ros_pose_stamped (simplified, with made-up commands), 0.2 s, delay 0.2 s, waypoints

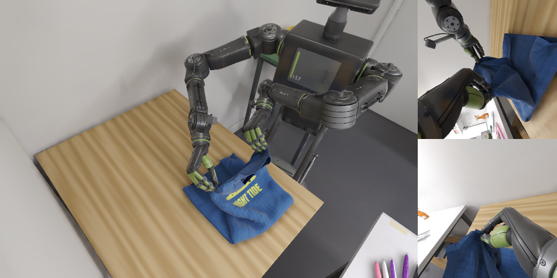R 640 -66 173, 17 87 -47, 98 -20 -1, 1, tips 16 37 125, 22 53 126, 9 53 126, -13 48 123, -28 49 109. L 405 -21 175, 37 69 -62, -90 43 -6, 0, tips 16 -43 123, 21 -58 126, 4 -56 126, -12 -49 121, -28 -51 109. Base. Camera 1034 146 875, -58 -36 -74, -58 81 6
right_pose: {position: {x: 0.6404, y: -0.0661, z: 0.1728}, orientation: {x: -0.665, y: -0.541, z: -0.396, w: 0.329}}
right_gripper: {position: 0.0010}
right_thumb: {thumb_x: 0.0160, thumb_y: 0.0371, thumb_z: 0.1253}
right_index: {index_x: 0.0220, index_y: 0.0531, index_z: 0.1265}
right_middle: {middle_x: 0.0091, middle_y: 0.0531, middle_z: 0.1264}
right_ring: {ring_x: -0.0127, ring_y: 0.0483, ring_z: 0.1225}
right_little: {little_x: -0.0276, little_y: 0.0487, little_z: 0.1095}
left_pose: {position: {x: 0.4046, y: -0.0209, z: 0.1747}, orientation: {x: -0.494, y: 0.753, z: 0.207, w: 0.382}}
left_gripper: {position: 0.0000}
left_thumb: {thumb_x: 0.0159, thumb_y: -0.0434, thumb_z: 0.1226}
left_index: {index_x: 0.0207, index_y: -0.0579, index_z: 0.1262}
left_middle: {middle_x: 0.0037, middle_y: -0.0562, middle_z: 0.1260}
left_ring: {ring_x: -0.0120, ring_y: -0.0488, ring_z: 0.1213}
left_little: {little_x: -0.0280, little_y: -0.0507, little_z: 0.1091}
base: {forward: 0.0000, left: 0.0000, turn_left: 0.000}

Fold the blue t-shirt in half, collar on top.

right_pose: {position: {x: 0.6554, y: -0.0184, z: 0.2228}, orientation: {x: -0.666, y: -0.539, z: -0.395, w: 0.331}}
right_gripper: {position: 0.0000}
right_thumb: {thumb_x: 0.0210, thumb_y: 0.0813, thumb_z: 0.0995}
right_index: {index_x: 0.0184, index_y: 0.0272, index_z: 0.1137}
right_middle: {middle_x: 0.0050, middle_y: 0.0396, middle_z: 0.1189}
right_ring: {ring_x: -0.0123, ring_y: 0.0466, ring_z: 0.1218}
right_little: {little_x: -0.0275, little_y: 0.0491, little_z: 0.1095}
left_pose: {position: {x: 0.4196, y: 0.0268, z: 0.2247}, orientation: {x: -0.496, y: 0.751, z: 0.211, w: 0.382}}
left_thumb: {thumb_x: 0.0205, thumb_y: -0.0774, thumb_z: 0.1023}
left_index: {index_x: 0.0194, index_y: -0.0339, index_z: 0.1145}
left_middle: {middle_x: 0.0052, middle_y: -0.0421, middle_z: 0.1188}
base: {forward: 0.0000, left: -0.0001, turn_left: 0.000}
